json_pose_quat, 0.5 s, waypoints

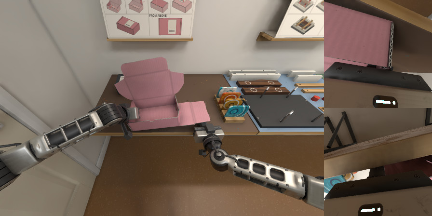R 484 -186 21, 99 8 -12, -8 100 0, 0. L 503 137 24, 64 -14 -76, -1 98 -19, 9. Base. Head 0 47. Camera 120 0 482, 68 0 -73, 0 -100 0
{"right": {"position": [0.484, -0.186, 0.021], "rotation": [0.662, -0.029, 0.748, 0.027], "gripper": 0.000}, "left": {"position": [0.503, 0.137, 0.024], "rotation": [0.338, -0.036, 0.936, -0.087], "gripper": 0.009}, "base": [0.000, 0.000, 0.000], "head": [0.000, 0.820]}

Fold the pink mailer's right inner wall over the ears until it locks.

{"right": {"position": [0.483, -0.184, 0.037], "rotation": [0.652, -0.046, 0.756, 0.040], "gripper": 0.004}, "left": {"position": [0.503, 0.134, 0.022], "rotation": [0.343, -0.013, 0.939, -0.024], "gripper": 0.002}, "head": [-0.002, 0.819]}
